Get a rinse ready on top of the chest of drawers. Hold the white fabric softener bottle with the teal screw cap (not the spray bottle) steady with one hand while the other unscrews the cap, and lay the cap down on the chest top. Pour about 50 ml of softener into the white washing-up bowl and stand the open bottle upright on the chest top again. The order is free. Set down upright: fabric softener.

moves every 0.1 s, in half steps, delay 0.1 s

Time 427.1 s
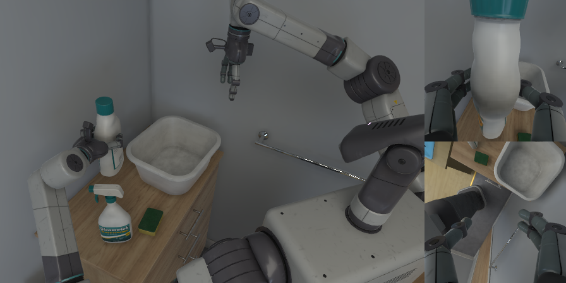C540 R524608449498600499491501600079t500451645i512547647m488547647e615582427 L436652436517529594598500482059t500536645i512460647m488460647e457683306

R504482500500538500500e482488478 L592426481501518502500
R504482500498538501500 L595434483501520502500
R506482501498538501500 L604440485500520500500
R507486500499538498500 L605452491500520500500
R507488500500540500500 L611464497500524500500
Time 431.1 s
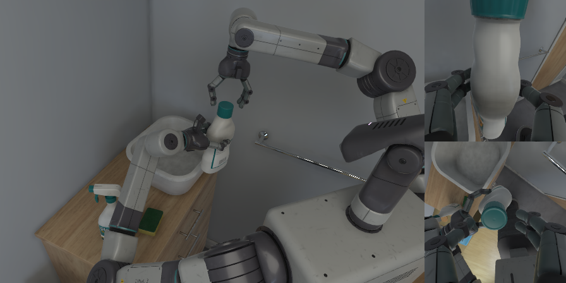C540 R525624451496600498598504520070t500455645i512543646m488543646e620577425 L523657449572532562565501424059t500536645i512460647m488460647e461688337

R506510499
hold
hold
hold
hold
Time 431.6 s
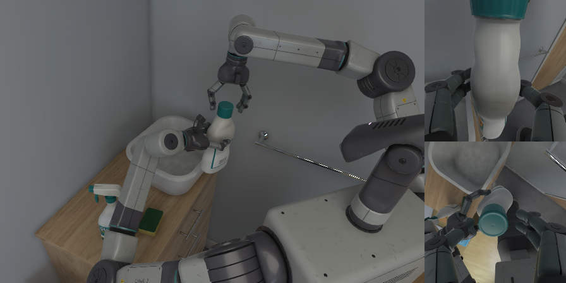C540 R525627451496600498598504520071t500455645i512543646m488543646e620578426 L523657450572532562565501424059t500536645i512460647m488460647e461688337

R502496496
hold
hold
R503498498t500501500i500499500m500499500
R502500499t500505500i500495500m500495500
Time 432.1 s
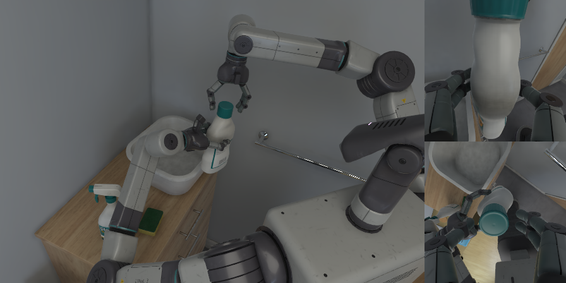C540 R525627451496600498598504520071t500455645i512543646m488543646e620578426 L523657449572532562565501424059t500536645i512460647m488460647e461688337

R500504500
Rt500505500i500495500m500495500
Rt500505500i500495500m500495500
Rt500505500i500495500m500495500
Rt500505500i500495500m500495500
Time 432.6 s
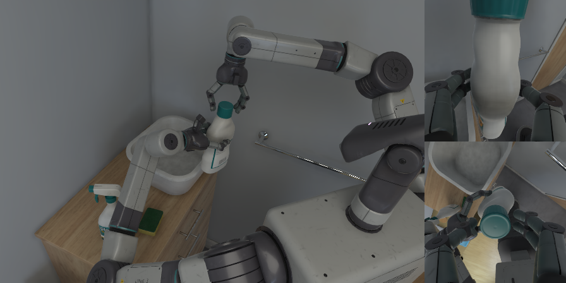C540 R524628452496600498598504520060t500461645i512538646m488538646e620578426 L523657450572532562565501424059t500536645i512460647m488460647e461688337

Rt500505500i500495500m500495500
Rt500504500i500495500m500495500
Rt500505500i500495500m500495500
Rt500504500i500495500m500495500
Rt500501500i500495500m500499500
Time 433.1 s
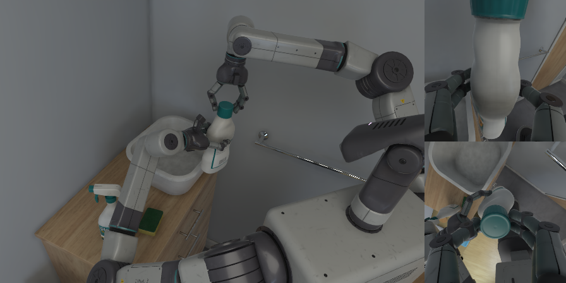C540 R524628452496600498598504520046t500467645i512531647m488531647e620578426 L523657449572532562565501424059t500536645i512460647m488460647e461688337

Rt500499500i500495500
Rt500505499i500497499m500496499
Rt500518495i500489497m500487497
Rt500528490i500482494m500480494
Rt500530489i500479493m500478493
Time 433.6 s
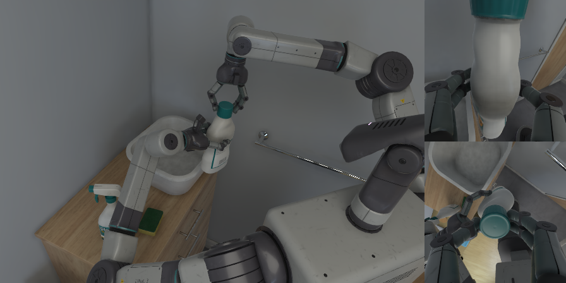C540 R524628452496600498598504520042t500469645i512527646m488529646e620578426 L523657449572532562565501424059t500536645i512460647m488460647e461688337

R505496497500498500500i500478493m500476493
R505496497500484500500
R503496498501470502500
R503496498501458502500m500477493
R505496497501452502500e496512509
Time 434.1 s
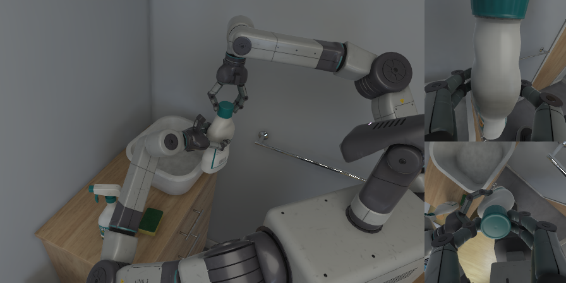C540 R524628452496600498595504529040t500471645i512527646m488529646e620579427 L523657450571532562566501424059t500536645i512460646m488460647e461688337

R505496497501448502500 Li500522497m500526494
R505496497504444502500
R505496497504438502500
R505496497504428502500e497518514
R505496497504408502500
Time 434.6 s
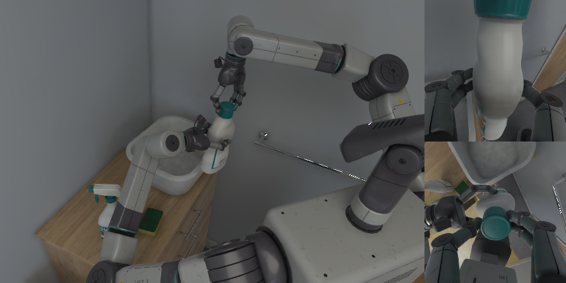C540 R524628452496600498574504567039t500471645i512526646m488529646e620582430 L523657449570532564567501426059t500537646i512461646m488461646e460688336

R503496498504392502500e495526519 L503494498
R504496500504386502500
R506496499504384502500e494526518
R505498497505382504500
R503496498505382504500
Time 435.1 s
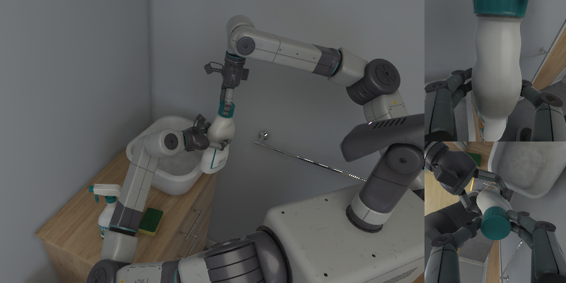C540 R524628452496600497493502600039t500471645i512525646m488529646e620588434 L523657450572532562565501424059t500537646i512460646m488461646e461688336

R503494498505386504500e491526512
R504496500504386502500
R503496498504386502500
R503496498504384502500e489524509
R503496498505384504500
